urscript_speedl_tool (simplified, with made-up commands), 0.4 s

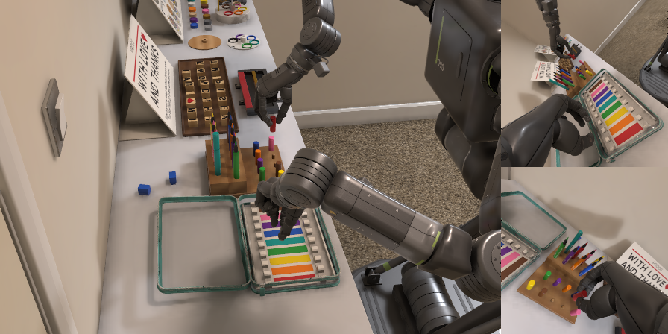R 48 717 1130, 0 100 0, -99 0 -13, 6, tips 15 35 124, 24 57 125, 7 56 125, -10 40 60, -22 40 54. L 51 717 758, -17 98 -2, 12 0 -99, 20, tips 15 -29 125, 24 -64 125, 6 -64 125, -10 -41 66, -21 -39 60. Base. Camera 851, -1 61 80, 100 1 0

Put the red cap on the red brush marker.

right: speedl(in_tool([0.076, 0.138, -0.153, 0.00, 0.00, 0.00]), a=5)
right: rq_move(255)
right: set_thumb([0.002, 0.003, 0.000])
right: set_index([0.000, 0.000, 0.000])
right: set_middle([0.000, 0.000, 0.000])
right: set_ring([0.000, 0.002, -0.002])
right: set_little([-0.001, 0.002, -0.005])
left: speedl(in_tool([0.001, 0.001, 0.000, 0.00, 0.00, 0.00]), a=5)
left: rq_move(204)
left: set_thumb([0.000, 0.000, 0.000])
left: set_index([0.000, 0.000, 0.000])
left: set_middle([0.000, 0.000, 0.000])
left: set_ring([0.000, 0.000, 0.000])
left: set_little([0.000, 0.000, 0.000])
set_base([0.000, 0.000, 0.000])
